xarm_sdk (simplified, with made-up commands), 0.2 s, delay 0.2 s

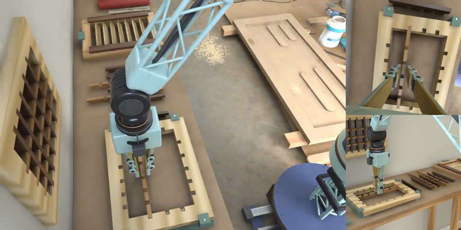R 859 -65 43, 0 -1 -100, -100 -1 0, 21. Camera 861 376 825, -14 -62 -77, -98 21 1
arm.set_servo_cartesian([859.0, -64.6, 43.3, -180.0, -0.4, -89.5])
arm.set_gripper_position(99)

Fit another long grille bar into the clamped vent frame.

arm.set_servo_cartesian([858.8, -76.2, 76.3, -179.8, -0.1, -92.1])
